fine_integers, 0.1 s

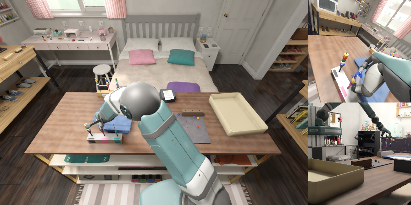R 509 426 992, -9 25 -97, 94 34 0, 8, tips 17 28 106, 19 57 108, 7 45 65. Base. Head -8 47. Camera -7 162 1680, 69 -10 -72, -14 -99 0
50887,42570,99242,-16711,-23897,-2229,760,1701,2839,10634,1865,5744,10807,679,4453,6484,0,0,0,-1403,8121

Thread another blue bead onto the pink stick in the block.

50905,42570,99580,-16726,-23900,-2231,893,1701,2639,10634,1865,5944,10807,680,4451,6445,3,0,1,-1400,8123
